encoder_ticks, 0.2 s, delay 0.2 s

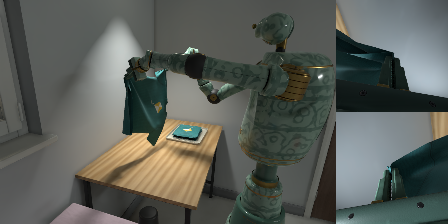R joints 53 3 7 101 133 110 51, 625 -355 555, 84 -27 -47, -48 6 -88, 4. L joints 101 8 -99 50 88 -36 -54, 740 1 546, 78 -41 -47, 41 -23 88, 3. Torso joints 487. Base. Camera 243 1029 704, 25 -92 -30, -96 -26 2
2650,2085,2129,3198,3563,3295,2632,4,3202,2136,927,2614,3045,1634,1430,3,487,0,0,2048

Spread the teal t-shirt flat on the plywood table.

2670,2078,2139,3161,3595,3266,2630,6,3162,2161,992,2594,3143,1646,1225,0,487,0,0,2048
